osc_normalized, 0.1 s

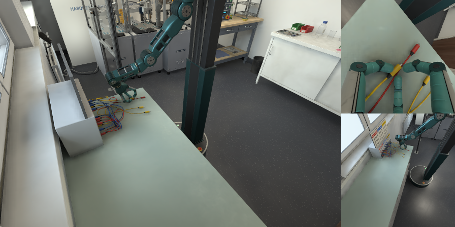R 429 -61 8, -54 23 -81, -3 96 29, 23, tips 0 -20 136, 17 10 137, -17 10 136. Base. Camera 770 1008 792, -41 -65 -64, -86 52 2

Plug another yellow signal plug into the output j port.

[0.000, 0.000, 0.000, 0.000, 0.000, 0.000, 0.68, 0.000, 0.000, 0.000, 0.000, 0.000, 0.000, 0.000, 0.000, 0.000, 0.000, 0.000, 0.000]
